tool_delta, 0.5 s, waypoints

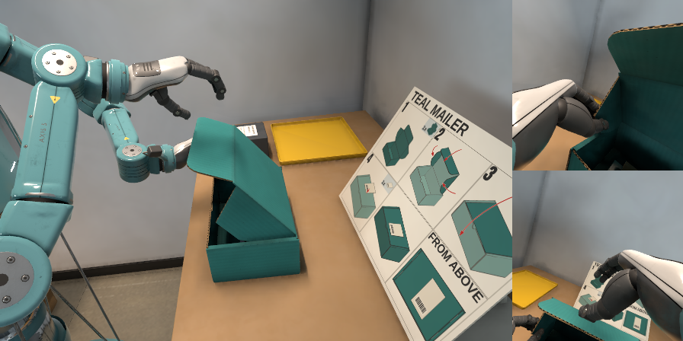R -120 204 595, 43 77 47, 87 -50 3, 59, tips 15 9 125, 21 84 125, 4 84 125. L -88 388 700, 88 43 -19, -36 33 -88, 0, tips 15 -37 125, 20 -53 125, 5 -48 123. Base. Camera 512, -5 52 86, 100 9 0

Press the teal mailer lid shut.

R476502551508495504501t500500500i500501500m500501500 L500500500500500500500t495487495i500511496m500500500
